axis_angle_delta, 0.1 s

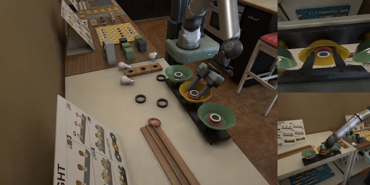R 553 -264 901, 2 -58 -82, 100 2 1, 54. Base. Camera 1055 -657 1424, -73 21 -65, 30 95 -3

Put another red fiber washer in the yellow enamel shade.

position: 0.0 0.0 -0.4; gripper: 5.1
base: 0.0 0.0 0.0
